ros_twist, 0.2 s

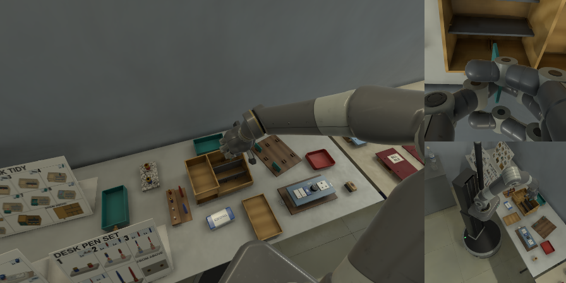R 407 418 216, 11 34 -94, -86 51 8, 0, tips 0 -7 174, 30 -19 147, 0 14 177, -30 -18 147. Base. Head 38 53. Camera -1 202 876, 47 37 -80, 61 -79 0

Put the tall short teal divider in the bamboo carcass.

twist: {linear: {x: 0.047, y: 0.055, z: -0.030}, angular: {x: 0.38, y: 0.08, z: 0.13}}
gripper: {position: 0.000}
thumb: {thumb_x: 0.000, thumb_y: 0.000, thumb_z: 0.000}
index: {index_x: 0.000, index_y: 0.000, index_z: 0.000}
middle: {middle_x: 0.000, middle_y: 0.000, middle_z: 0.000}
ring: {ring_x: 0.000, ring_y: 0.000, ring_z: 0.000}
cmd_vel: {linear: {x: 0.000, y: 0.000}, angular: {z: 0.00}}
head: {pan: 0.00, tilt: 0.00}
